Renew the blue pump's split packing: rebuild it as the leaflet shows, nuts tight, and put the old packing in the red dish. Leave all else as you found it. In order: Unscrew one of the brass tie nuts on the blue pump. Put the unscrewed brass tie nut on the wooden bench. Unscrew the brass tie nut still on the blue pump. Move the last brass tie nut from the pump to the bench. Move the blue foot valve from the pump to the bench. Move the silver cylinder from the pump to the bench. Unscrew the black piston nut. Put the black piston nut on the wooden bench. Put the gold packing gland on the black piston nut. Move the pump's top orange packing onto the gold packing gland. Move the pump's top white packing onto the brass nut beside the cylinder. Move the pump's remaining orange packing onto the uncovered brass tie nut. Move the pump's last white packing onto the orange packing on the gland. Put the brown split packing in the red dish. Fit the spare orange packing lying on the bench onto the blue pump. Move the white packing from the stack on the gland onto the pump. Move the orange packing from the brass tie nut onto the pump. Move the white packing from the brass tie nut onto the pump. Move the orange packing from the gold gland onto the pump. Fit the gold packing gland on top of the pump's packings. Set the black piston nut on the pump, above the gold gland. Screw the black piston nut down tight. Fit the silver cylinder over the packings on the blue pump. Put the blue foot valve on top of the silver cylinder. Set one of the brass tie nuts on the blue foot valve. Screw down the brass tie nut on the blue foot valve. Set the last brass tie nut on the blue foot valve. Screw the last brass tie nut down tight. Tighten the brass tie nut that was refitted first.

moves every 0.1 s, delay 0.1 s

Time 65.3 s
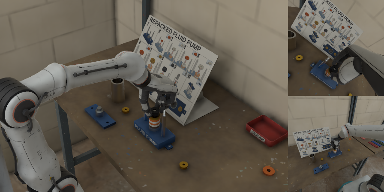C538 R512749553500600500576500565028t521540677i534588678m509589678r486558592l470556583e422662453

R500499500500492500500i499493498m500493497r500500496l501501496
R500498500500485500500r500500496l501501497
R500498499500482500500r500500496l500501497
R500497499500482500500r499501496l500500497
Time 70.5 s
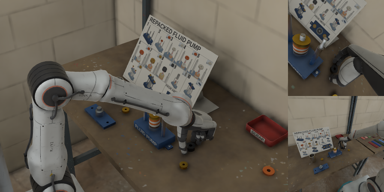C538 R544774532500600500565500576052t521529677i534603679m509603678r486558588l469555580e442661469

Rr500500503l501500503
Rr500500503l501500502
Rr500500503
Rl500500501
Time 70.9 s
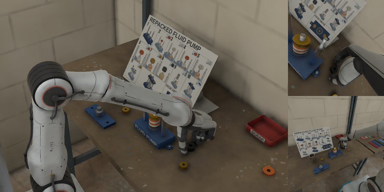C538 R544774532500600500565500576053t521529677i534603678m509603678r486558592l470555584e442661469

Rr500499502
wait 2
R499490500500499500500
R498478500500498500500
R495465502500496499500
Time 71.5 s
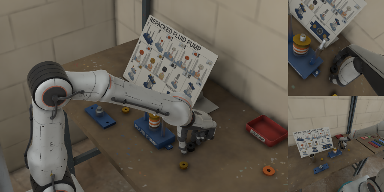C538 R544772533500600500564500577053t521529677i534603678m509603678r486557594l470555585e442661468

R491459504500494500500
R487454507500493500500
R484454509501493500500
R481454511501493501500
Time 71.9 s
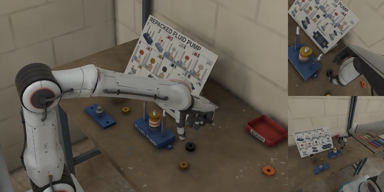C538 R541756535501600500558499581053t521529677i534603678m509603678r486557594l470555585e434661465

R480456511500493501500
R478460513500493501500
R474466516501493501500
R467479520501493501500
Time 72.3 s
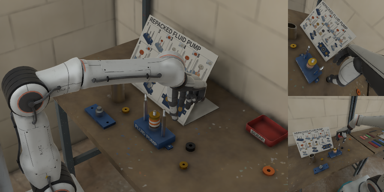C538 R532736540501600501549499587053t521529677i534603678m509603678r486557594l470555585e427661462

R461493523500493500500
R462507522500493500500
R469517518501493501500
R481529511502495501500
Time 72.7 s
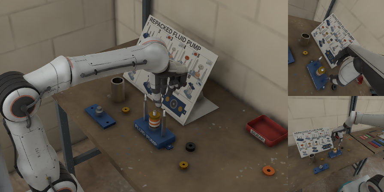C538 R519732549502600501541498591053t521529677i534603678m509603678r486557594l470555585e423662457

R493538504501497501500
R499537499501498501500
R501531499
R501521499
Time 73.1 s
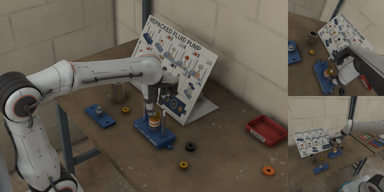C538 R512747553501600502534498594053t521529677i534603678m509603678r486557594l470555585e424662458

R500513499
R500506499
R500502499
hold
